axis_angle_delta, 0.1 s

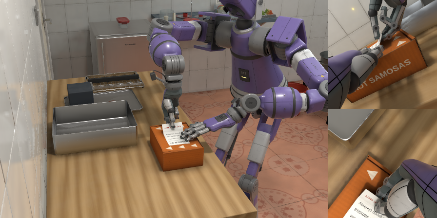R 599 16 98, 39 55 -74, -40 -62 -67, 0, tips 15 39 124, 24 52 126, 7 51 126, -10 41 60. L 529 117 27, 21 -23 -95, -83 47 -30, 32, tips 55 -104 75, 27 -145 95, 5 -156 98, -17 -147 95. Base. Camera 1574 793 752, -69 -58 -43, -64 77 0

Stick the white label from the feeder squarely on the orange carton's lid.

right position: 0.0 0.0 0.0; thumb: 0.0 -0.2 0.0; index: 0.0 0.1 0.0; middle: 0.0 0.1 -0.1; ring: 0.0 0.0 0.0
left position: -0.1 0.0 -0.5; rotation: 0.55 0.83 -0.03 1.5; gripper: 2.9; thumb: 0.0 0.0 -0.1; index: 0.0 0.2 0.2; middle: 0.0 0.3 0.3; ring: 0.0 0.3 0.3
base: 0.0 0.0 0.0
